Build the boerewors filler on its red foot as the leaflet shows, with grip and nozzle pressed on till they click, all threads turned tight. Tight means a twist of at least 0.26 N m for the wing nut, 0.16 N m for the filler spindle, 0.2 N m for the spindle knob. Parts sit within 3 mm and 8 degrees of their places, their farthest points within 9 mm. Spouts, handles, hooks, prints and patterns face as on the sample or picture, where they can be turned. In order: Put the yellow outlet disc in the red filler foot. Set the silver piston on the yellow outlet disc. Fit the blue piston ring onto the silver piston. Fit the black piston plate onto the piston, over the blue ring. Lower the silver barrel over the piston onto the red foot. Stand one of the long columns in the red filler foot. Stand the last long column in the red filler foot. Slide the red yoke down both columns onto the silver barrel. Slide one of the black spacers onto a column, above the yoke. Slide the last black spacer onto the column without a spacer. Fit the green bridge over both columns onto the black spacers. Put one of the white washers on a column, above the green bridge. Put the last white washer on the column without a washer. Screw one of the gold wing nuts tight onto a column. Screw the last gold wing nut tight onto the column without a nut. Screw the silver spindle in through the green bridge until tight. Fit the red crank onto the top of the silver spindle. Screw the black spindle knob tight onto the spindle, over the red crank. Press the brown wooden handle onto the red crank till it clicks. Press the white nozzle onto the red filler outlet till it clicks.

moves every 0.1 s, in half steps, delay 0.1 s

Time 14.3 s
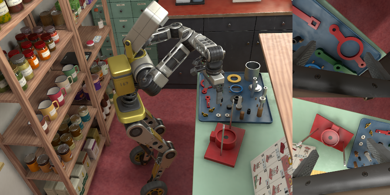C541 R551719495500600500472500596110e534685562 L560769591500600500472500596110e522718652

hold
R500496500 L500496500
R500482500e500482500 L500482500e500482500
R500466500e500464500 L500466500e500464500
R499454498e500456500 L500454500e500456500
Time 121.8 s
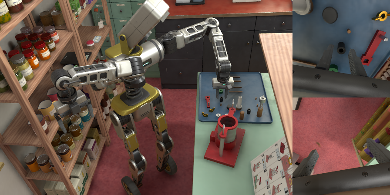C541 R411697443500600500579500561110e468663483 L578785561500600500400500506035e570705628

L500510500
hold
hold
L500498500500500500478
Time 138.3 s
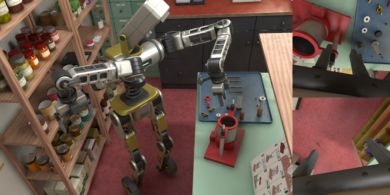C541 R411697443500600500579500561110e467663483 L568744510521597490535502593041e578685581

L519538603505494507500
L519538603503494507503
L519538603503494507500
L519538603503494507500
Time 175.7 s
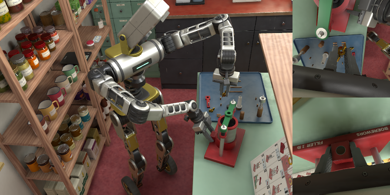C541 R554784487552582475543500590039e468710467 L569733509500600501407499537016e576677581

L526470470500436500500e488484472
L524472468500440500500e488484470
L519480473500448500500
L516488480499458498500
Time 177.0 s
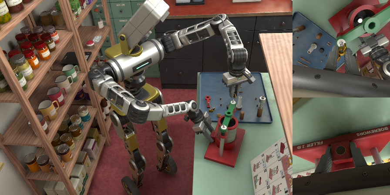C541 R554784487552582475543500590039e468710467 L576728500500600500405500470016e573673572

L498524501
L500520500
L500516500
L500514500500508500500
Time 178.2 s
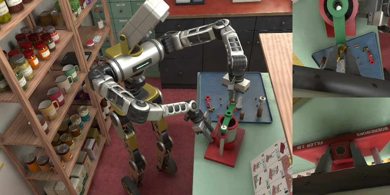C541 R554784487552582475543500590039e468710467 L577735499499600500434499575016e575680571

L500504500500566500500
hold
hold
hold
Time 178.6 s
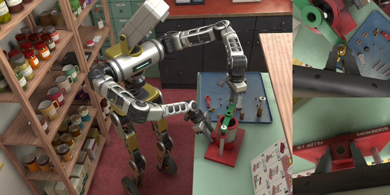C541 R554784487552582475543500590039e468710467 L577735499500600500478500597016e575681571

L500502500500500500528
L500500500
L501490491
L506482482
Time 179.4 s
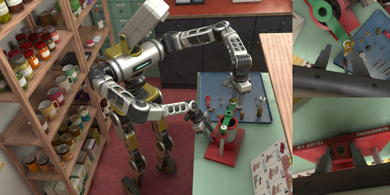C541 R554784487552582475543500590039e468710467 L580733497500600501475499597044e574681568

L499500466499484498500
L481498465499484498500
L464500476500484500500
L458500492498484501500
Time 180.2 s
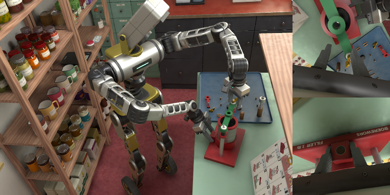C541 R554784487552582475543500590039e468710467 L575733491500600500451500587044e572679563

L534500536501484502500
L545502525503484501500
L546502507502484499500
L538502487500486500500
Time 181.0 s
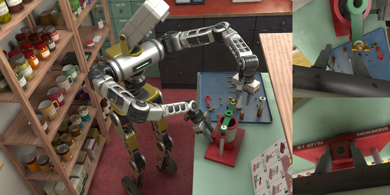C541 R554784487552582475543500590039e468710467 L586733494500600501431499573044e573680564

L460500488500484500500
L464500508500484500500
L479500528498484501500
L491500541500486500500
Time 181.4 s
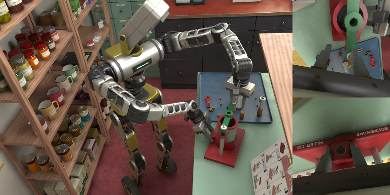C541 R554784487552582475543500590039e468710467 L579733491500600500423500564044e572679562

L510500546500486500500e511492543
L528502542501484502500
L540500529501484502500
L541500511502484499500
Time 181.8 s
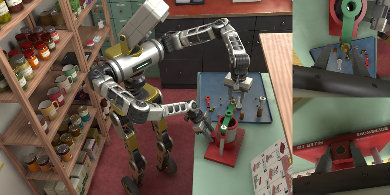C541 R554784487552582475543500590039e468710467 L580733499499600500416500555044e575678572

L533502486502484499500
L523502471500484500500
L504500462499484498500
L485500459499484498500
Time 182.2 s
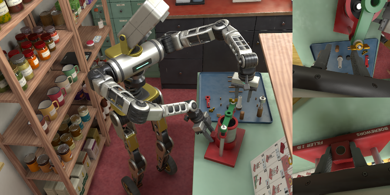C541 R554784487552582475543500590039e468710467 L587733499499600501411499545044e574680569

L472500468500486500500
L465500484500486500500
L467500509500484500500
L473500529498484501500
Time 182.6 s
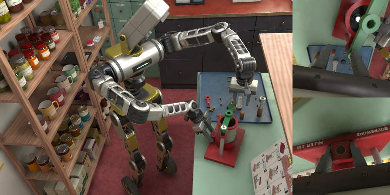C541 R554784487552582475543500590039e468710467 L582734492500600501406500533044e572679563

L488500544498484501500
L504500550500484500500
L519500546503484501500
L533500532501484502500
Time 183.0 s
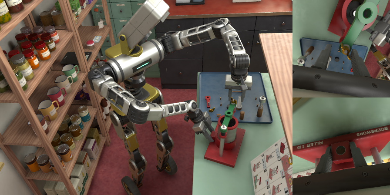C541 R554784487552582475543500590039e468710467 L579734500500600500402500521044e575678572

L536500509500484500500e500498506
L534502488502484499500e494496481
L524500468502486499500
L508502458500486500500
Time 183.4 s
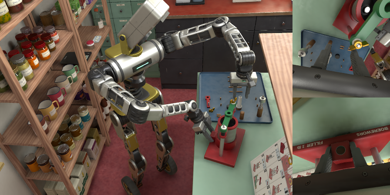C541 R554784487552582475543500590039e468710467 L586734503499600500400499509044e575678574

L491500458499484498500
L476500469499484498500
L467500488498484501500
L464500508498484501500
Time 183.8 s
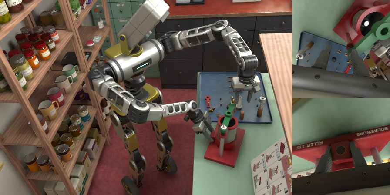C541 R554784487552582475543500590039e468710467 L585734495500600501400500497044e573678566

L468500528500484500500
L479500543500484500500
L498500546501486502500
L513498542501486502500
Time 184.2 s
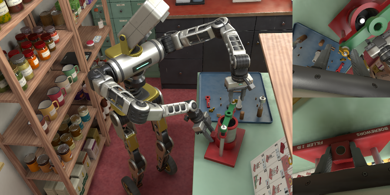C541 R554784487552582475543500590039e468710467 L579734500500600499401500485044e574677572

L513488525
L503478507
L494480492
L489492483
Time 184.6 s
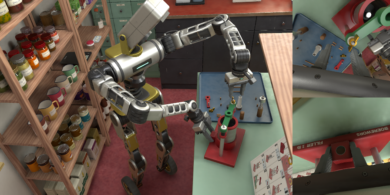C541 R554784487552582475543500590039e468710467 L581731505499600500402499478044e575676577

L490500487
hold
hold
hold
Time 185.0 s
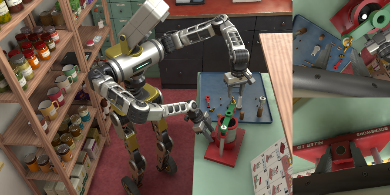C541 R554784487552582475543500590039e468710467 L579730503499600500402499479044e574675575

L490500487
L483500475
L487500479
L495500493e495492493
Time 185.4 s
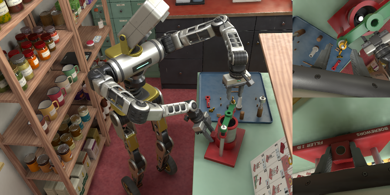C541 R554784487552582475543500590039e468710467 L577730500499600500402499479044e573675572

hold
hold
L500514500500500500492
L500526500500500500486
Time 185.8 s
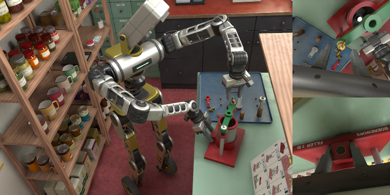C541 R554784487552582475543500590039e468710467 L576731499499600500402499479044e573674572

L500526500
L500520500502498499497
L500512500
L499504498499500498481
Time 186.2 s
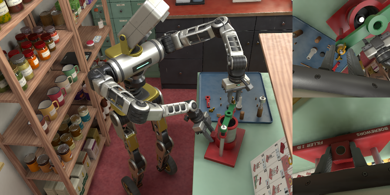C541 R554784487552582475543500590039e468710467 L576736499500600501402500478027e574676571

hold
hold
hold
L500500500500508500500
L500500500500544500500
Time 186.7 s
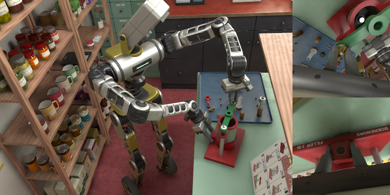C541 R554784487552582475543500590039e468710467 L577736499500600500402500478016e574676571

L500500500500584500500
L500500500500602500500
L500500500500604500500e503508501
L500500500500604500500
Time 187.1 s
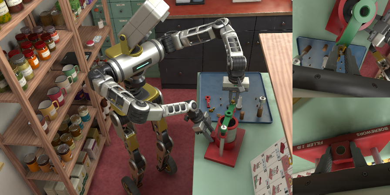C541 R554784487552582475543500590039e468710467 L577736499500600500405500530016e575679571

L498500501500604500500
L498500501500604500500
L498500501500604500500e503506501
L498500501500606500500
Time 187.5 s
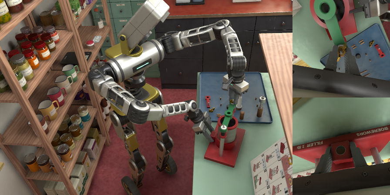C541 R554784487552582475543500590039e468710467 L577736499500600500454500589016e575681572

L498502501500600500500
L498500501501562502500
L500500500501522502500
L500500500500506500500
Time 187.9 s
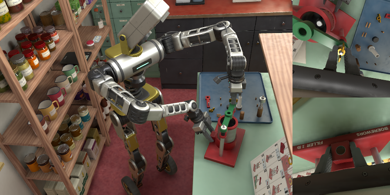C541 R554784487552582475543500590039e468710467 L576736499500600499515500599016e576683572

hold
L500500500500502500516
hold
hold
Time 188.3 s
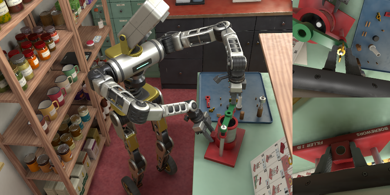C541 R554784487552582475543500590039e468710467 L576736499500600500519500598018e576683572

hold
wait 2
L499482503500502500500
L495464513500508500506
L485462541500526500500
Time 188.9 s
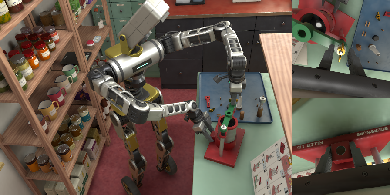C541 R554784487552582475543500590039e468710467 L576735500500600500520500598031e576682572

L475476569500544500506
L471516575500548500500e512508571
L472556568500544500503
L477582559500538500500
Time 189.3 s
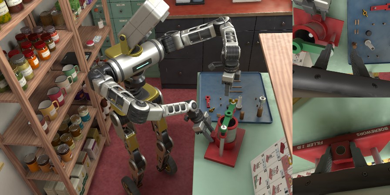C541 R554784487552582475543500590039e468710467 L572730510500600499542501591043e578682584

L479590554500534500503
L479590550502532499500
L479590550502532499504
L479590550500532500500e500532541
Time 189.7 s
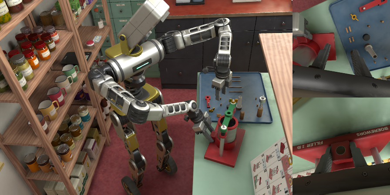C541 R554784487552582475543500590039e468710467 L567750524501600500568500573049e580690595

L481590549500532500503e498526538
L481586549500530500500
L482582546501528502500
L486566534500522500500
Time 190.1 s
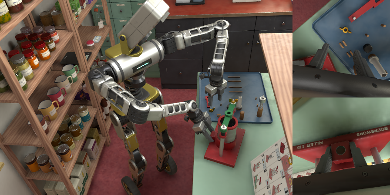C541 R554784487552582475543500590039e468710467 L562770535501600499584500554056e579697603

L491546521500514500500
L496524510500506500500
hold
hold
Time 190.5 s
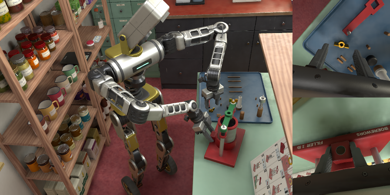C541 R554784487552582475543500590039e468710467 L560781541500600499590500544056e579701606

hold
L500510500
L500520500
L502526499503498501500
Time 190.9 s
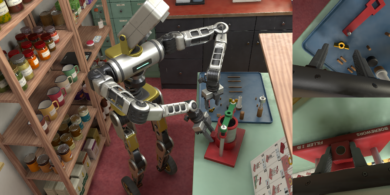C541 R554784487552582475543500590039e468710467 L560782541500600499590500544056e579702606

L502528499
L500524500500500500500
L500516500
hold
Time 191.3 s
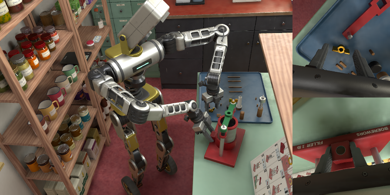C541 R554784487552582475543500590039e468710467 L560788541500600500589500545056e579703604

hold
L500500500500500500477
hold
hold
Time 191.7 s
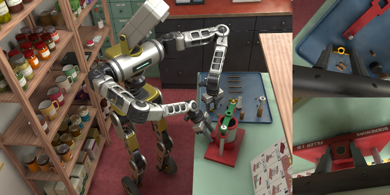C541 R554784487552582475543500590039e468710467 L560788541500600500589500545038e580704603

hold
hold
L500500500500500500494
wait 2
L500482494500494500500
L499462487500486500500
L498444470500468500500
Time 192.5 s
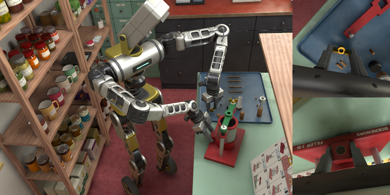C541 R554784487552582475543500590039e468710467 L560785540500600500588500548038e580703603

L498432453500448500500e504470464
L499426444500438500500
L500426442500438500500
L500426442500438500500
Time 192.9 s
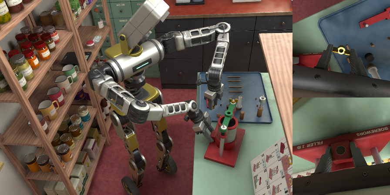C541 R554784487552582475543500590039e468710467 L560770530500600500563500578038e580698597

L498426442500436500500
L499426444500436500500
L499426444500436500500
L499430444500438500500e488460451
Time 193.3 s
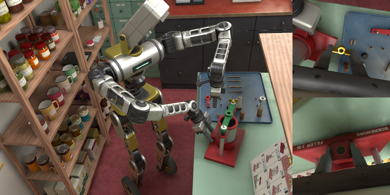C541 R554784487552582475543500590039e468710467 L560754517500600501520500598038e580691587

L499436444499440498500
L500442444499438498500
L499450444498438501500
L499456446498438501500
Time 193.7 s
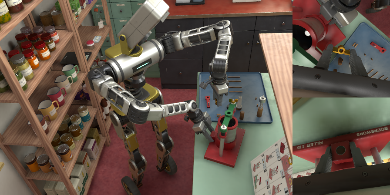C541 R554784487552582475543500590039e468710467 L559740504500600501472500596038e577684576

L499462446500438500500
L499466444500440500500
L499470444499440498500e472476449
L500474444499438498500e470480450
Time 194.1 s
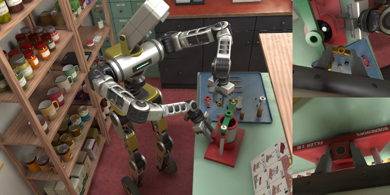C541 R554784487552582475543500590039e468710467 L559732492500600500432499573038e573679565

L499480444500436500500e468486448
L499484444500436500500
L498482442497438499500
L498484442497438499500
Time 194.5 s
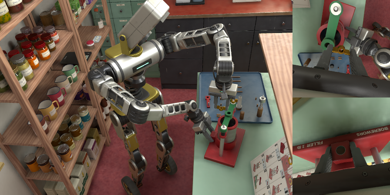C541 R554784487552582475543500590039e468710467 L559727480500600501405500533038e565676553

L499486444500436500500
L500486444500436500500
L499486444500440500500
L500492452499450498500
